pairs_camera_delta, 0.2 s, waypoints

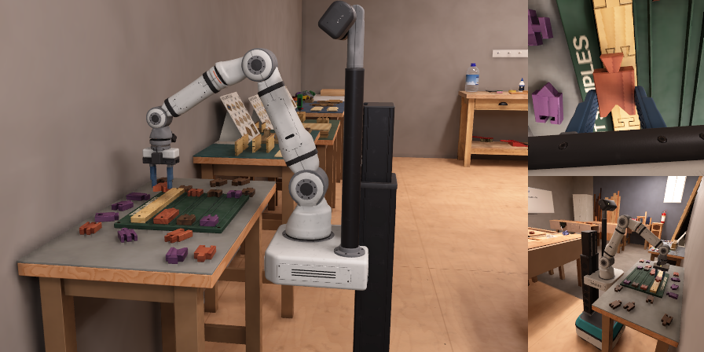R -338 28 1923, 0 98 22, 98 5 -20, 43. Base. Camera 505, 0 -98 -21

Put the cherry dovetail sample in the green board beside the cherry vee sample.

position x=+47 y=+29 z=-92 rotation rx=-0.4 ry=-1.7 rz=-0.7 grip=-9 | base forward=+0 left=+0 turn_left=+0.0
